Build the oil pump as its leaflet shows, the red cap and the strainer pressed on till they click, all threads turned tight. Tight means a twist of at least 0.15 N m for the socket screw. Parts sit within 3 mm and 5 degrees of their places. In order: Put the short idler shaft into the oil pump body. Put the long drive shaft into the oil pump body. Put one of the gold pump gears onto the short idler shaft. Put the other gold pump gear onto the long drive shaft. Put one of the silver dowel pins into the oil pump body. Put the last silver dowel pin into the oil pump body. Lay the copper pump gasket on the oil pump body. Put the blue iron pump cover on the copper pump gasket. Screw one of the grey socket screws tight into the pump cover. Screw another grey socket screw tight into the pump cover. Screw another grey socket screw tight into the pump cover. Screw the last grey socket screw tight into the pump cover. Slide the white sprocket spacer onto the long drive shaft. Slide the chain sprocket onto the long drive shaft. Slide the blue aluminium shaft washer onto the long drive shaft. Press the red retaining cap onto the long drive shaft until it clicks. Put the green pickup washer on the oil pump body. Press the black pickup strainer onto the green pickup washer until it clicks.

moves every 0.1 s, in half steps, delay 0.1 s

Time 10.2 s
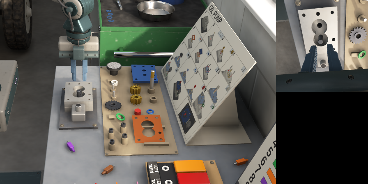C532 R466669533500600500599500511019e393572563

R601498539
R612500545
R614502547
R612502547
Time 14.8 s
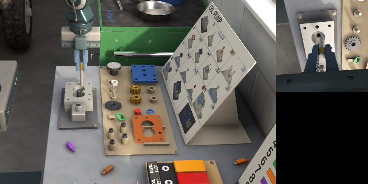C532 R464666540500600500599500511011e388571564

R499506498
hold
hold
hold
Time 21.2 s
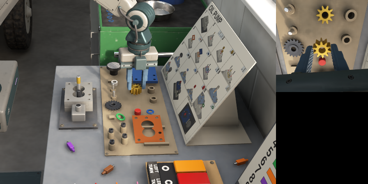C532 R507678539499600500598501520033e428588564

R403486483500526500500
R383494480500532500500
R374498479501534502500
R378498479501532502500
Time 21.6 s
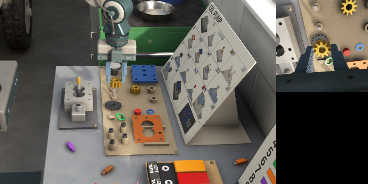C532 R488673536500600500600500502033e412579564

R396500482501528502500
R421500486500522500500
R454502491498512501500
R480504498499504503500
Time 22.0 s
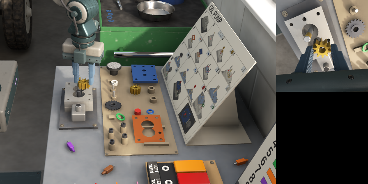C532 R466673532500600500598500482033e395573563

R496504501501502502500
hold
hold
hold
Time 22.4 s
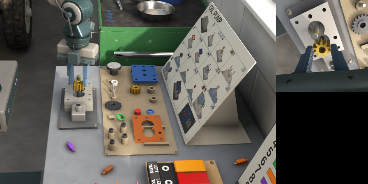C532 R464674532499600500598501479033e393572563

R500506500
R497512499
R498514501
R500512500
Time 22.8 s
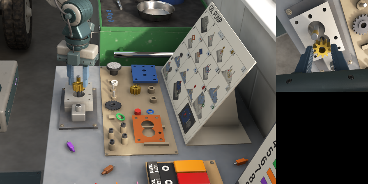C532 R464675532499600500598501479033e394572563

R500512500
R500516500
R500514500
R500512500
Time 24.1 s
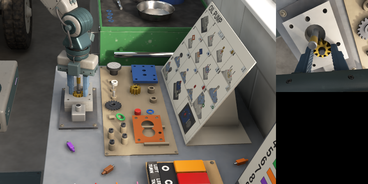C532 R464683532499600500598500479033e399573562

R500500500500500500508
hold
hold
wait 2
R500486500
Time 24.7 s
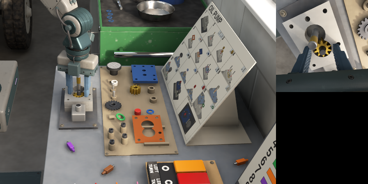C532 R464683532499600500598500479041e399573562

R500468500
R497446499
R500434500
R513446508
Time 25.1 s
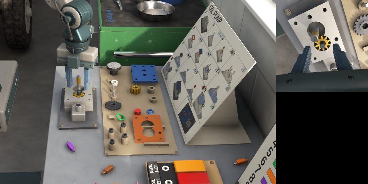C532 R463675532500600500598500479041e395572563

R531468517500500500507
R559488530
R582496541500498500500e566516519
R598502550
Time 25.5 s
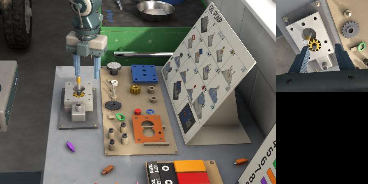C532 R472668536500600500598500479048e395573563

R603502553500496500500
R603502553
R601504551
R588516545500498500500
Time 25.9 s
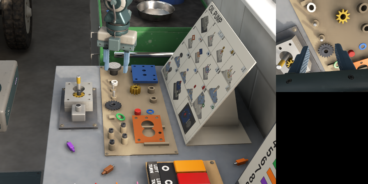C532 R494669547499600500598501481048e412578568

R570530535
R543548521
R520560510
R507554502
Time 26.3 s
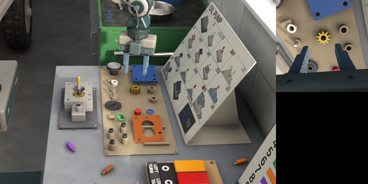C532 R507677554499600500598501482048e426586571

R502536499
R500516500
hold
hold
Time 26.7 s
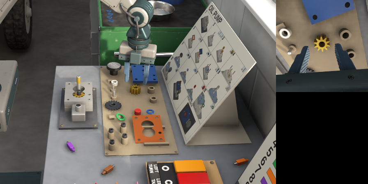C532 R507683554499600500598501482048e429588571

hold
R500514500
R500530500500500500494
R500532500
R500522500
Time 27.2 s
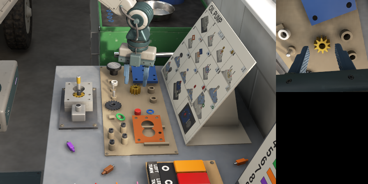C532 R507686554499600500598501482043e430589571

R500510500
hold
hold
R498500501500500500460
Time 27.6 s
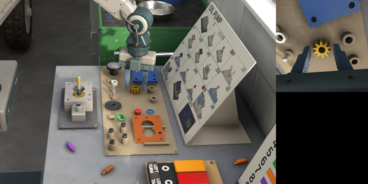C532 R507689554499600500598501482042e431590571

R500500500500500500460
R500500500500500500460
hold
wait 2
R500500500500500500490
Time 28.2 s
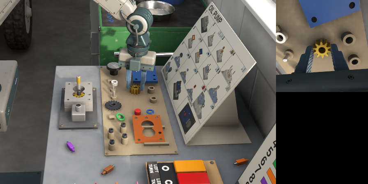C532 R507689554499600500598501482033e431590571

R500500500500500500490
R500500500500500500490
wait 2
R500480500
R499458498
R495430498
R486414496500498500500
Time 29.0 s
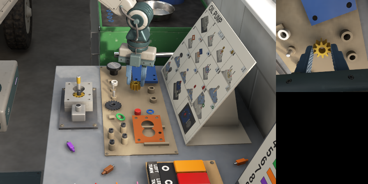C532 R507684554499600500598501482033e430589571

R462410488500494500500
R433422477500488500500
R401450467500484500500
R385476462500482500500
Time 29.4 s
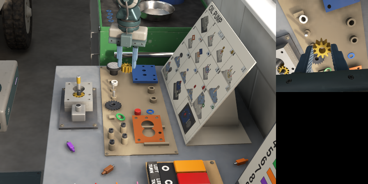C532 R497666551500600500599500488033e418581569

R378494460500480500500
R379498462501480502500
R395500467501484502500
R420500473501488502500
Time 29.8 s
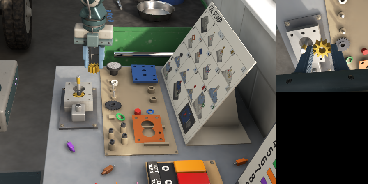C532 R471665542500600500600500502033e396572565

R454504484499492503500
R481504494
hold
R500502500
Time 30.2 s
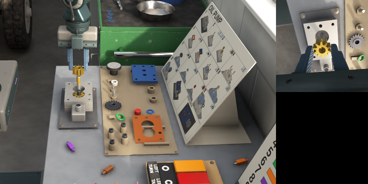C532 R463666540499600500600501507033e387571564

hold
R500500500
hold
R500506500
R500512500
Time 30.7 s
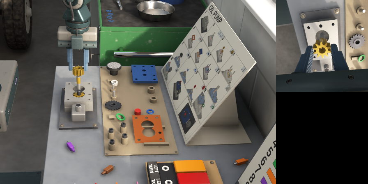C532 R463666539499600500600501507033e387571564

R500514500
R498512501
R498516501
R500522500
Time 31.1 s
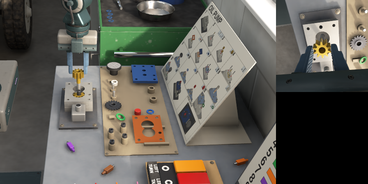C532 R463669540499600500600501507033e388571564

R502534499
R500542500
R500536500
R500524500
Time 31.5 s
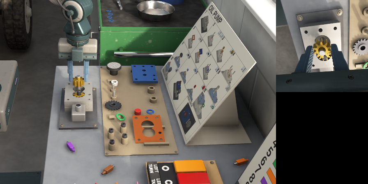C532 R463676540499600500600501507033e391572564

R500516500
R500512500
R500514500
R500516500
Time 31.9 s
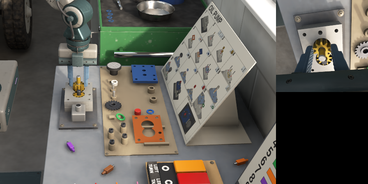C532 R463680540499600500600501507033e394572564

R500516500
R500512500
R500506500
R500502500
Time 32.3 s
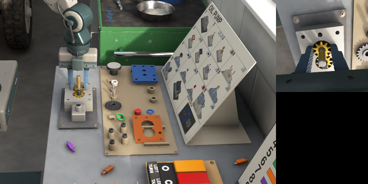C532 R463683540499600500600501507033e396573564

hold
hold
R500484500
R502466499
R502448499
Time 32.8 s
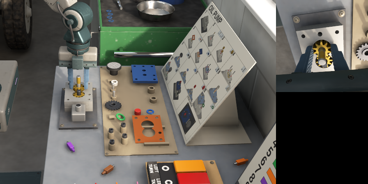C532 R463681540499600500600501507033e395572564

R500442500
R498444501
R500452500
R500468500
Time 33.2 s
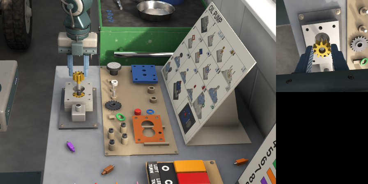C532 R463669540499600500600501507033e389571564

R500480500
hold
hold
hold
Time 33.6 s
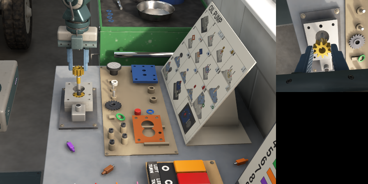C532 R463666540499600500600501507033e387571564

R502504499
R502510499
R500510500
R500508500499500498500
R500506500
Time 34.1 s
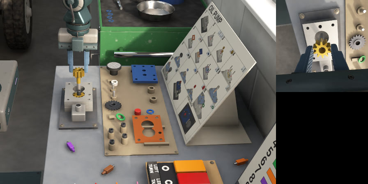C532 R463667540499600500600501507033e388571564

R500506500
R500504500
hold
hold
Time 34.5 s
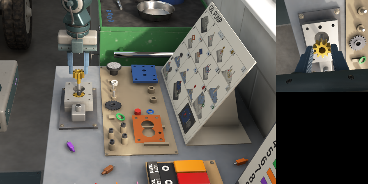C532 R463669540500600499600500507033e388571564

R500510500
R498524501
R498536501
R500540500
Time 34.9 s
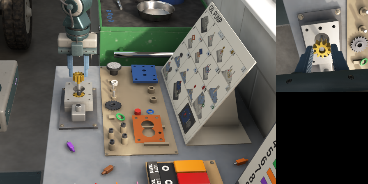C532 R463672540500600499600500507033e389571564

R500534500
R500524500
R500516500
R500510500
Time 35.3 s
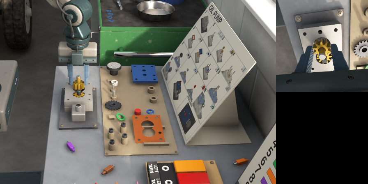C532 R463679540500600499600500507033e393572564

R500512500
R500516500
R500516500
R500512500
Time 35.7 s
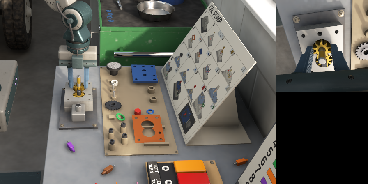C532 R463682540500600499600500507033e394572563

R500506500
R500502500
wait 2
R500502500500500500510
R500502500500500500508
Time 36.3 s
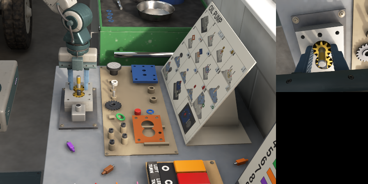C532 R463683540500600499600500507033e395572563

hold
hold
hold
hold
R500484500
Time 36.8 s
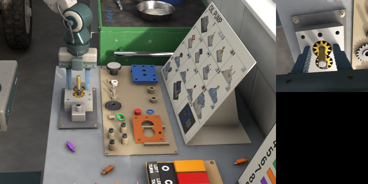C532 R463683540500600500600500507041e396572563

R500464500
R500442500
R500432500
R502448499
